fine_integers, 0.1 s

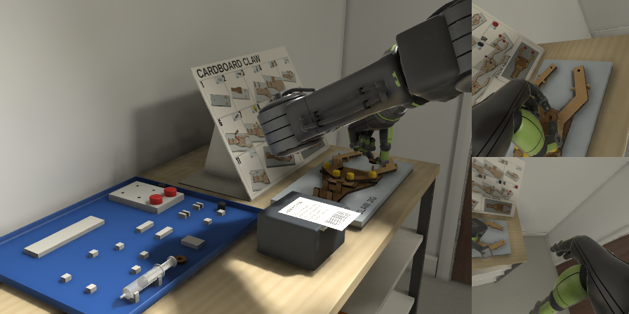R 381 -140 362, 0 0 -100, 100 0 0, 96, tips 15 -12 123, 21 106 124, 4 106 125, -13 107 122, -28 104 102. L 489 66 54, -2 -1 -100, -100 -3 2, 8, tips 18 -30 107, 18 -62 108, 6 -44 65, -10 -42 57, -22 -41 52. Base. Camera -465 675 450, 90 -28 -33, -29 -96 0
38053,-13972,36212,-22210,-22205,21,9600,1497,-1204,12307,2111,10565,12424,396,10633,12532,-1254,10668,12163,-2814,10436,10223,48870,6611,5433,22338,-21745,-125,819,1777,-3000,10690,1794,-6206,10820,605,-4433,6461,-989,-4239,5708,-2180,-4077,5227,0,0,0

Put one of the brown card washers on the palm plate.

38065,-13968,36206,-22218,-22214,27,9600,1492,-1200,12307,2112,10562,12425,393,10631,12533,-1256,10666,12164,-2816,10434,10224,48895,6720,4938,22344,-21738,-127,0,1724,-3294,10492,1881,-5700,10591,606,-4441,6462,-996,-4255,5678,-2105,-4064,5280,0,5,1
